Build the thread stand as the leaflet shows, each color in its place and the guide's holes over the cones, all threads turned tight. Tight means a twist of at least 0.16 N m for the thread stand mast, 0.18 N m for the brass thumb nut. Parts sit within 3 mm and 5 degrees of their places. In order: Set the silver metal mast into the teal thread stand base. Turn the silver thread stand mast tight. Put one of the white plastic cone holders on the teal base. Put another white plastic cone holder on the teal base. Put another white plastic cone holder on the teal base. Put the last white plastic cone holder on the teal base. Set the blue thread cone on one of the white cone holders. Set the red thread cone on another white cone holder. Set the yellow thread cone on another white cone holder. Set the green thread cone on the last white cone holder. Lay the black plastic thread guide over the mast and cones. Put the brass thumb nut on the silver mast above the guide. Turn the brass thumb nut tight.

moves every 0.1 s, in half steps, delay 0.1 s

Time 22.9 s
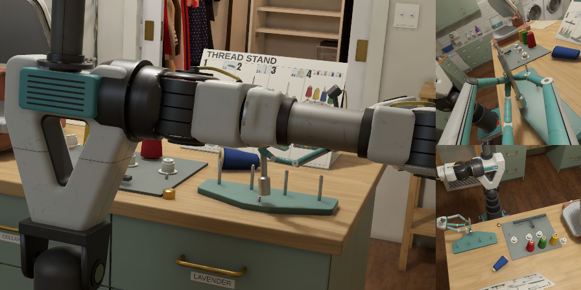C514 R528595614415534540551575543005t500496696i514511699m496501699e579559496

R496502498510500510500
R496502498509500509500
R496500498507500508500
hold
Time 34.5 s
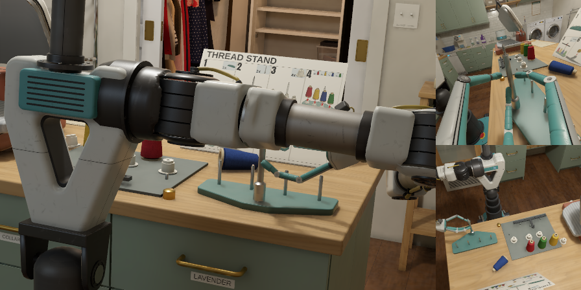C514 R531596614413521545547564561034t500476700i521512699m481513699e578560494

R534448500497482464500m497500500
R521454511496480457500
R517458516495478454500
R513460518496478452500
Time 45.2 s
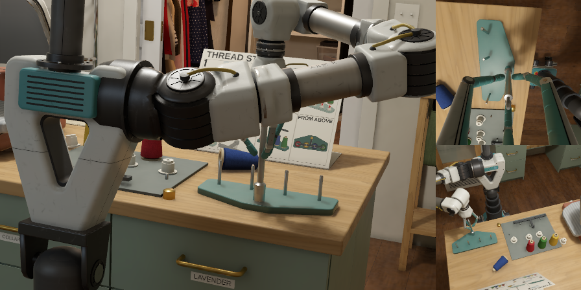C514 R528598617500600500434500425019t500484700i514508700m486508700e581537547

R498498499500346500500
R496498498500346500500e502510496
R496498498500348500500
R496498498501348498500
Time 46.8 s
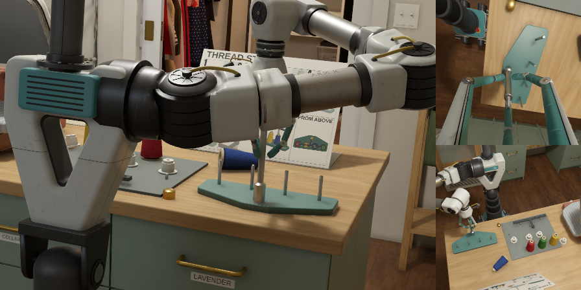C514 R528598617500600500555500584019t500484700i514508700m486508700e582543549

R497498501500366500500t500506500i495497500m505497500e502510496
R498498499500388500500i495497500m505497500
R496496498500424500500t500502500i499499500m506497500
Rt500504498i495496498m506498498
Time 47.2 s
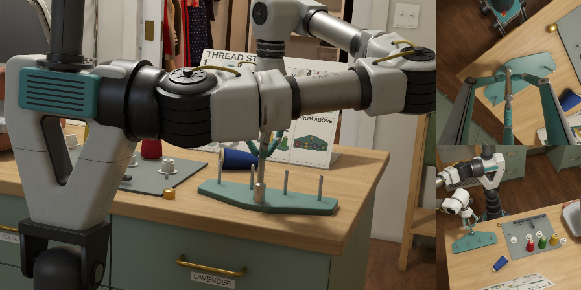C514 R528598617500600500484500599012t500488700i510507700m489505700e582545550

Rt500508496i490493495m511496495
R496498500501500498500t500509497i489492495m512496495
R496498500501526498500
R496496500501556498500i491492496
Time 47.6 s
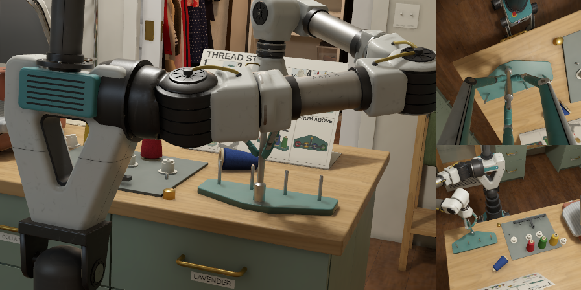C514 R528598616500600500467500594010t500489699i510507700m490504700e582545550

R496496498500594500500m512496495e500496491
R496496498500622500500i490492495
R496496498500642500500i488494495m511495495
R496496500500650500500t500509496i485494494m511492495e502492488
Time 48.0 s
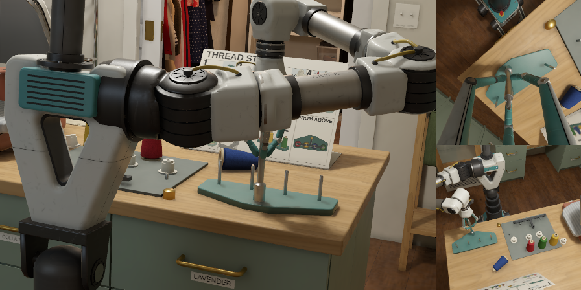C514 R528598616500600500506500600009t500489699i511505700m492506699e582544550

R496496500500654500500t500510496i483493494m512491495
R496496500500654500500
R496496500500654500500i484494494
R496496500500654500500e501494489
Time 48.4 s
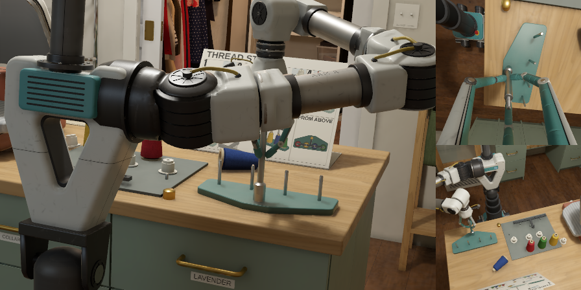C514 R528598616500600500576500565009t500489699i511505699m491505699e582543549

R496496500501656498500
R497496501501656498500
R497498501501656498500e499488488
R497498501501654498500
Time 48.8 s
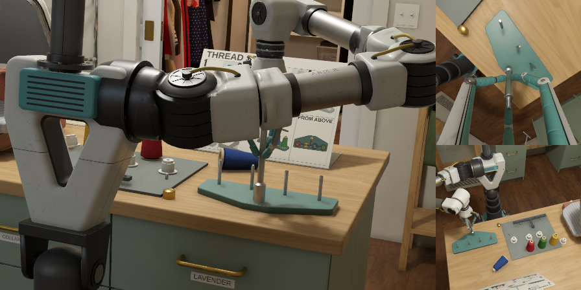C514 R528598616500600499599500489009t500489699i511505699m491505700e582542549

R498496499500654500500i484494494m513491494
R498496499500654500500
R498496499502656501500e500494487
R498496499501656498500
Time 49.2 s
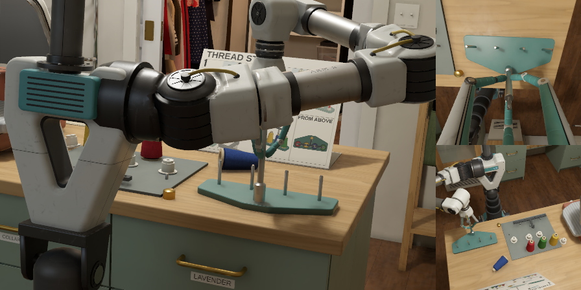C514 R528598617500600499559500420009t500490699i510506699m491505700e582540549

R498496499501656498500
R498498499501654498500
R498498499500654500500e501494489
R499496497500654500500
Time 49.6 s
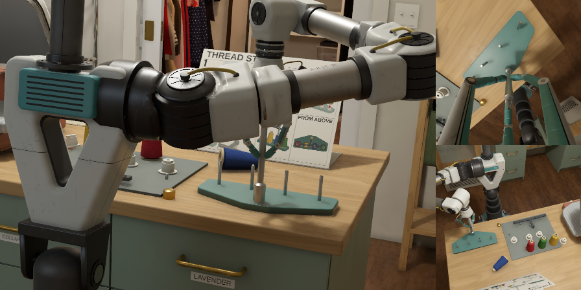C514 R528598617500600500481500402009t500490699i510506699m491505700e582539548

R499496497500656500500
R497496496500656500500e498490490
R497496496500656500500
R496496498500654500500
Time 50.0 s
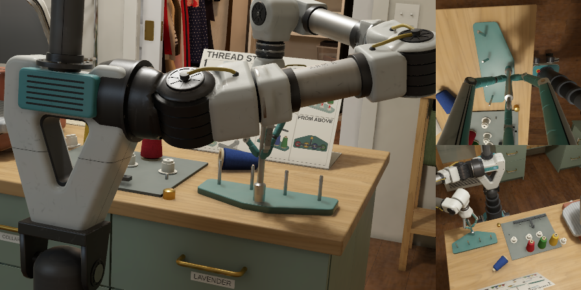C514 R528599617500600500415500448009t500490699i510506699m491505700e581537547

R496498498500654500500e498488490
R496498498500652500500
R496496498500638500500
R496496498500614500500t500507498i487495496m510493496
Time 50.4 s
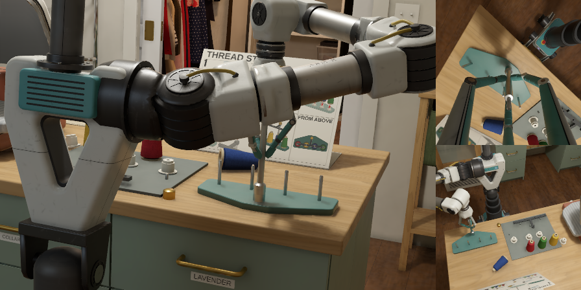C514 R528599617500600500404500527009t500490699i510506699m491505700e581535546

R496496498500576500500t500502500i496498499m503498499
R496494498500542500500t500499500i501500500m499500500
Ri501501500m499501500
Rt500499500i501501500m499501500
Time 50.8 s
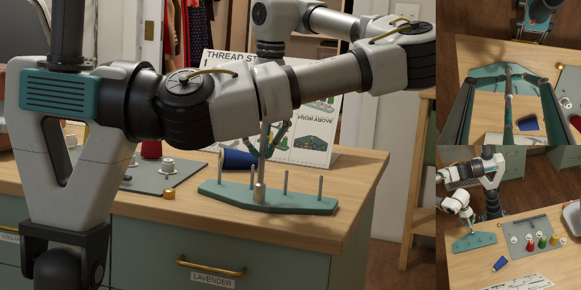C514 R528598617500600500428500570011t500488699i511506700m490506700e581534546

Rt500498500i502502500m498501500
Rt500497500
Rt500498500m497501500
hold
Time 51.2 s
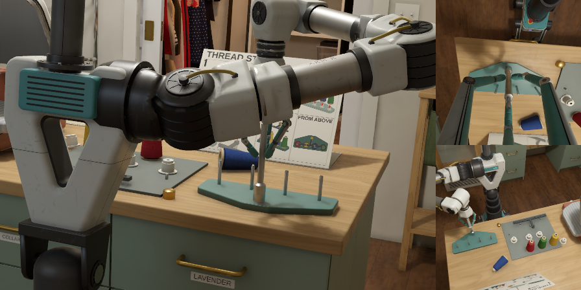C514 R528598617500600500430500572017t500485699i514508700m487507700e581534546

R496498498500496500500m499501499
R496498498500472500500t500499500
R496498498500442500500
R496498498500406500500e502506496
R498498499501378498500
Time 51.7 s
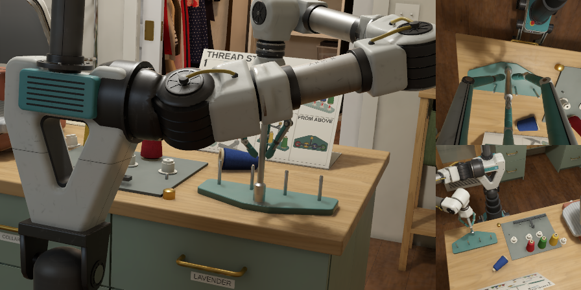C514 R528598617500600500423500563019t500484699i514508700m486508699e581534546

R498500499501358498500
R496500498500350500500
R498500499500346500500e503516499
R498498499500346500500
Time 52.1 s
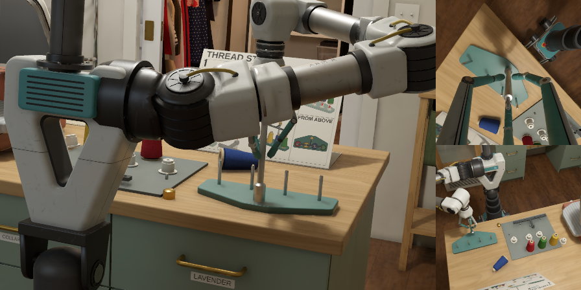C514 R528598617500600500400500500019t500484699i514508700m486508699e581536547

R496498498500346500500
R496498498501346498500e504514497
R496498498500346500500
R496498498500344500500
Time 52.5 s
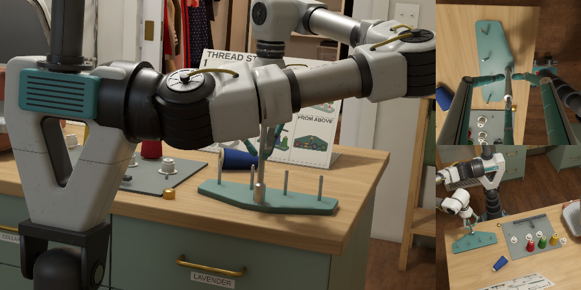C514 R528598617500600500432500427019t500484699i514508700m486508699e581538547

R496498498500344500500e505514496
R498498499500346500500
R498498499500346500500
R496496498500346500500e503508495
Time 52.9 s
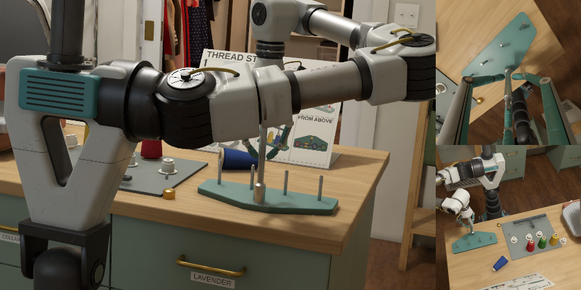C514 R528599616500600500508500400019t500484699i514508700m486508699e582539548

R498498499500346500500
R498496499500344500500
R496496498500344500500
R496498498500344500500e502510496
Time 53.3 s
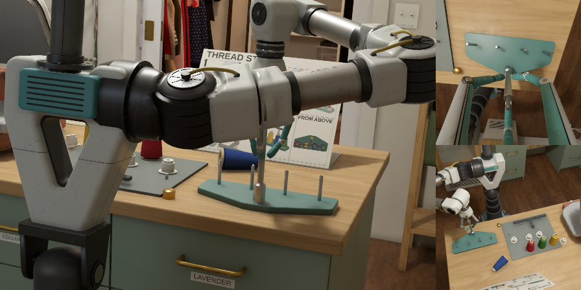C514 R528598616500600500578500438019t500484699i514508700m486508699e582540549

R496498500500346500500
R496498500500346500500
R496496500500346500500
R498498499500346500500e502512496
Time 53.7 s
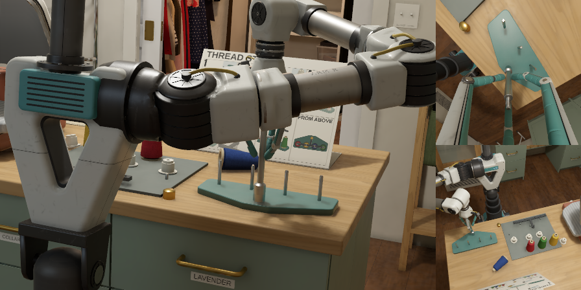C514 R528598617500600500599500516019t500484699i514508700m486508699e582542549

R498498499500346500500
R499498497500344500500
R496498498500344500500
R496498498500348500500t500502500i497498499m502499500e503512495
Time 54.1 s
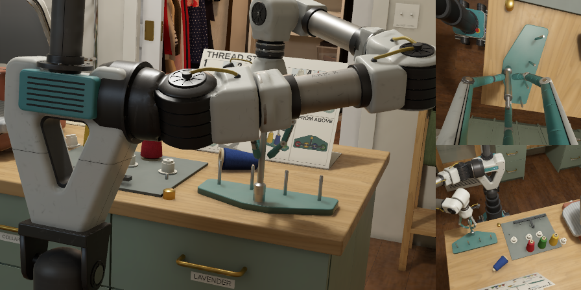C514 R528598617500600500556500583019t500484699i514508700m486508699e582543549

R496498498500364500500t500505500i495497499m504498500
R496498498500386500500i495497500
R496498498498424499500t500505500i496498500m504498500
Rt500501500i498499500m501499500
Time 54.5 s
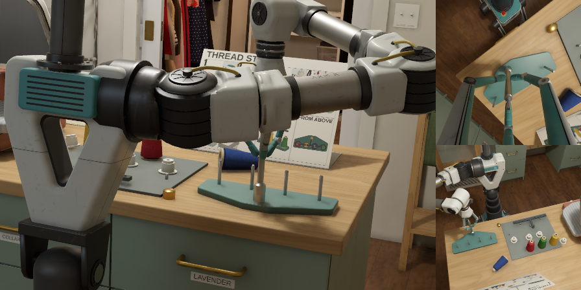C514 R528598616500600500484500599012t500488699i510506700m489507699e582545550

Rt500505498i493495497m507496497
R498498499500500500500t500509496i488492494m512494495
R498498499500526500500t500511495i486491493m514493494
R498498499500554500500t500510496i487491494m513494495e502496488
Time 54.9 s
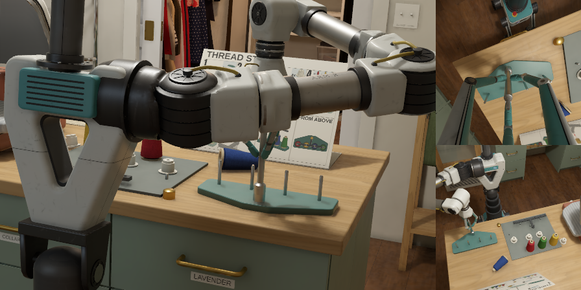C514 R528598616500600499467500594010t500489699i509506700m490505699e582545550

R498496499501590498500
R496496498501620498500
R496496498501638498500i486493494
R496498500500646500500i484495494m510491495e501492489
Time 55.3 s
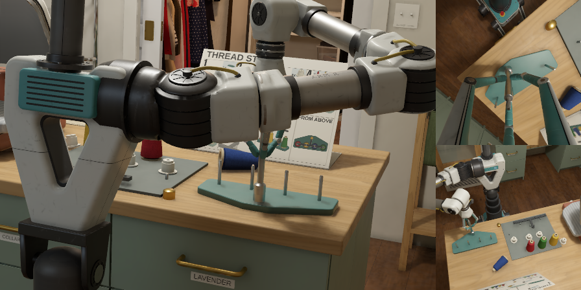C514 R528599616500600500504500600009t500489698i511504699m492507699e582544550

R496498500502650501500
R496496500502650501500
R498496499500652500500
R498496499500652500500e502494488
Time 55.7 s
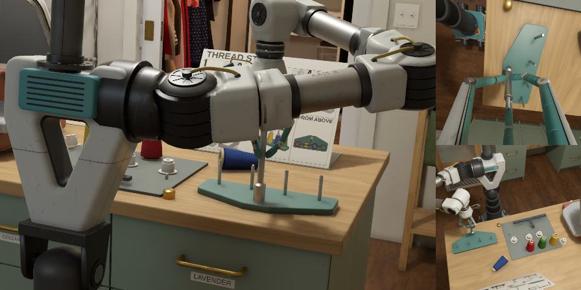C514 R528599616500600500574500568009t500489698i510504699m491507699e582543549

R498498499500652500500t500509497i484496494m510490495
R496498498501650498500
R496498498501650498500e501492489
R498498499500650500500
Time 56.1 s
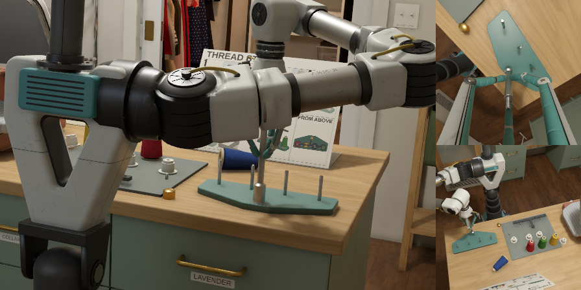C514 R528599617500600500600500494009t500489699i510504699m491506699e582542549

R498496499500652500500
R498496499500652500500e501494489
R498498499500652500500
R496498498500650500500
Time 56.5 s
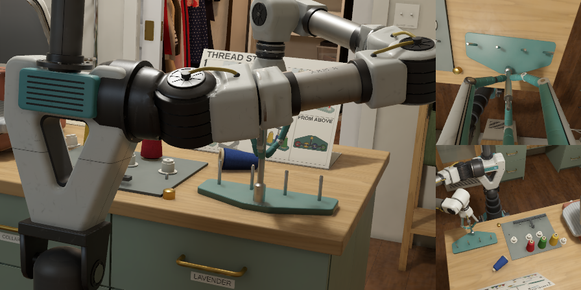C514 R528599617500600500565500424009t500489699i510505699m491506699e582541548

R496498498501650498500e500492491
R496498498500650500500
R496496498500652500500
R496496498500652500500e498488490
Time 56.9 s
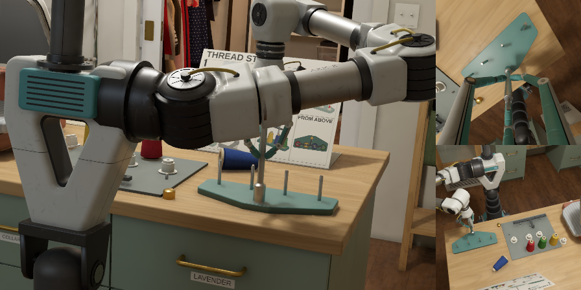C514 R528599617500600500490500400009t500489699i510505699m491506699e582539548

R496496498500652500500
R496498498500652500500
R496498498500650500500i484496494
R496498498500648500500
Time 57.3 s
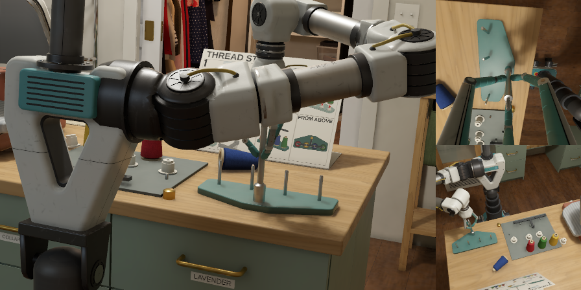C514 R528599617500600500421500438009t500489699i510505699m491506699e581537547

R496496498500632500500e499494493
R496496500500612500500t500507498i488497496m508493497
R497496501500574500500t500502499i496499499m503498499
R498496499500542500500t500499500i501500500m500501500
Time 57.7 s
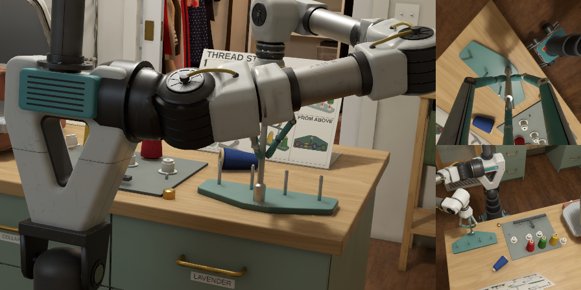C514 R528599616500600500400500507009t500489699i509505699m490506699e581536547

Rt500499500i501501500m499501500
R496496498t500498500i501501500m498500500
R496496498m498500500
hold
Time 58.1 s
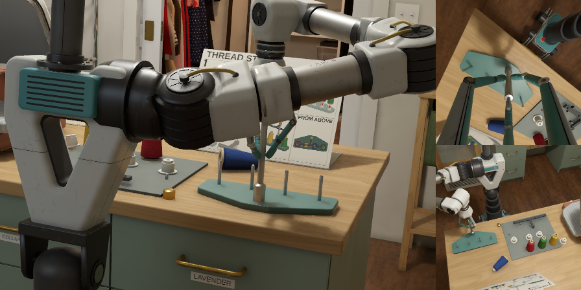C514 R528599617500600500403500525014t500487699i512506700m489507699e581536547

Ri501501500
Rt500499500m499500500
R498498499500496500500i502502500
R498498499500474500500t500499501i501501500m499501500
R498498499500444500500t500499501
R496498498500408500500e502508496
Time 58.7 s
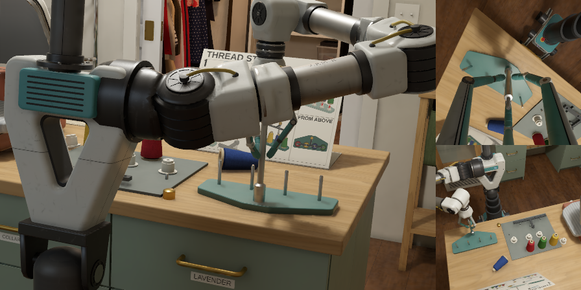C514 R528598617500600500402500522018t500485699i514508700m487508699e581536547

R496498498500380500500
R496498500501362498500
R496498500501352498500e503512499
R496498498501350498500
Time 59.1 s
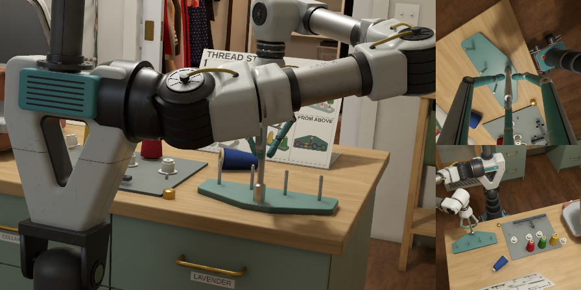C514 R528599617500600500405500468019t500484700i514508700m487508699e581537547

R496498498500348500500
R496498498500350500500e502510496
R498498499500348500500
R498498499500350500500
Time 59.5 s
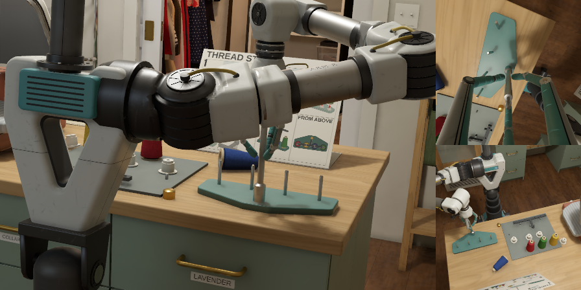C514 R528599617500600500458500409019t500484700i514508700m487508699e582538548

R496498498500348500500
R496498498500350500500e504514497
R496498498500348500500
R496498498500348500500
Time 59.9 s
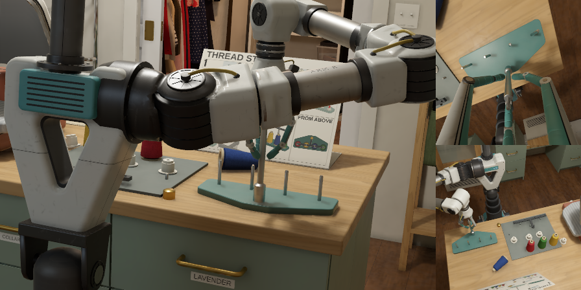C514 R528599617500600500536500407019t500484700i514508700m487508699e582540548

R498498499500348500500e502508496
R498498499500350500500
R498498499500350500500
R496496498500350500500
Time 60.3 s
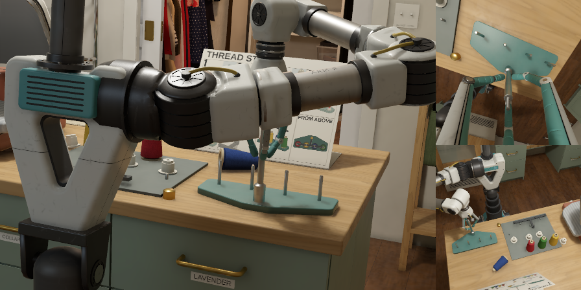C514 R528599617500600499592500461019t500484700i514508700m487508699e582541549

R496498498500348500500e502510496
R496498498500348500500
R496498498500348500500
R496496498500348500500
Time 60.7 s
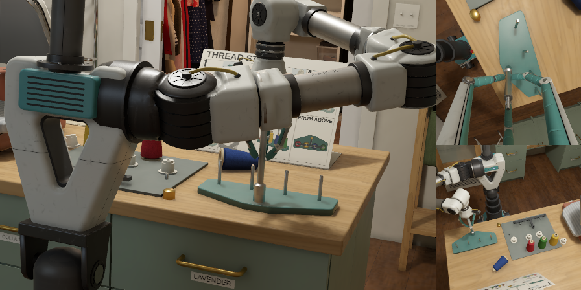C514 R528599616500600500592500540019t500484700i514508700m487508699e582542549

R498498499500350500500e503510495
R498498499500350500500
R498498499500352500500t500503500i497499500m502499500
R496498498500366500500t500506500i496498500m504497500
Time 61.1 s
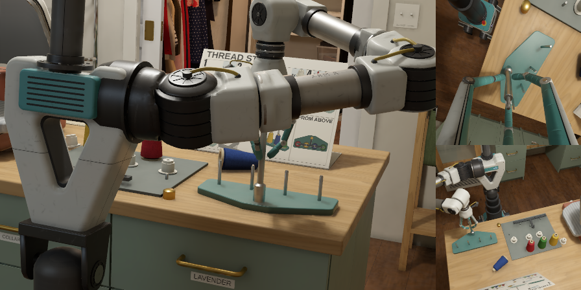C514 R528599617500600500535500594019t500484700i514508700m487508699e582544549

R497498501500388500500i496497500
R496498500500426500500t500506500i496497500m504498500
Rt500503499i497498499m502499499
Rt500508497i492495497m508497497
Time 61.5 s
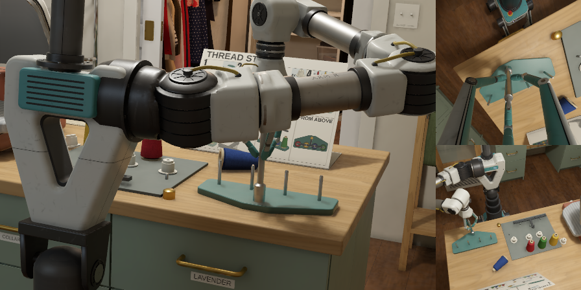C514 R528599617500600500472500596011t500489701i510506700m489506700e582546550

R498498499500500500500t500511495i488492494m513494495
R498496499500524500500t500509496i491493496m511496496
R498496499500552500500
R497496501500588500500i491493496e499490488
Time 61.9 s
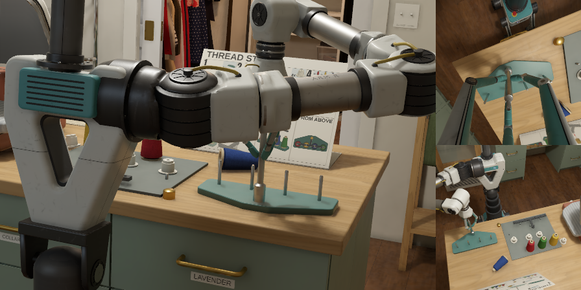C514 R528599616500600500468500595009t500490699i509506700m490505699e582546550

R496496500501614498500m510495496
R496496500501632498500
R496496500500640500500t500509497i488496495m508493496
R496496500500644500500i487497495m508492496e500494491
